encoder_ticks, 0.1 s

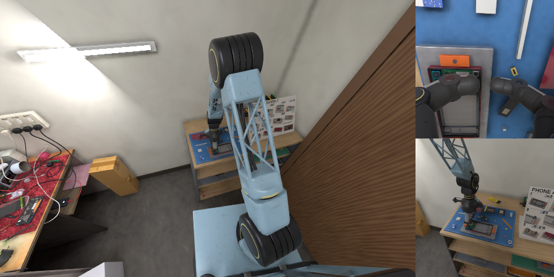R joints -14 38 -8 116 12 25 -11, 648 72 41, 3 0 -100, 99 14 3, 13, tips 0 -19 158, 30 125 157, 0 17 160, -30 124 157. Torso joints 522. Camera 18 193 851, 65 -9 -75, -13 -99 0
1894,2479,1957,3366,2181,2332,1922,13,0,-19,158,30,125,157,0,17,160,-30,124,157,522

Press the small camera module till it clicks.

1882,2485,1952,3362,2177,2338,1928,13,0,-19,158,30,125,156,0,17,160,-30,124,158,522
